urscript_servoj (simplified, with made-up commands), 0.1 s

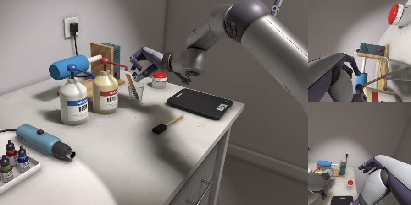R joints -19 2 123 -95 10 107, 517 -108 387, 32 41 -86, 95 -7 32, 106, tips 16 -12 136, 28 115 137, 6 116 138, -18 116 134. L joints -15 62 66 54 -47 -104, 784 185 131, 52 63 -57, -85 31 -43, 2, tips 17 -32 114, 25 -69 114, 5 -33 85, -11 -28 76. Camera -31 758 493, 69 -59 -43, -63 -78 6
right: servoj([-0.3279, 0.0388, 2.1535, -1.6647, 0.1766, 1.8731])
right: rq_move(0)
right: set_thumb([0.016, -0.012, 0.136])
right: set_index([0.028, 0.115, 0.137])
right: set_middle([0.006, 0.116, 0.138])
right: set_ring([-0.018, 0.116, 0.134])
left: servoj([-0.2618, 1.0850, 1.1518, 0.9452, -0.8289, -1.8196])
left: rq_move(251)
left: set_thumb([0.017, -0.032, 0.114])
left: set_index([0.025, -0.069, 0.114])
left: set_middle([0.005, -0.033, 0.085])
left: set_ring([-0.011, -0.028, 0.076])

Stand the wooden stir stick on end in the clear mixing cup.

left: servoj([-0.2658, 1.0820, 1.1576, 0.9473, -0.8332, -1.8190])
left: rq_move(240)
left: set_thumb([0.017, -0.029, 0.113])
left: set_index([0.025, -0.073, 0.114])
left: set_middle([0.005, -0.036, 0.096])
left: set_ring([-0.011, -0.030, 0.086])
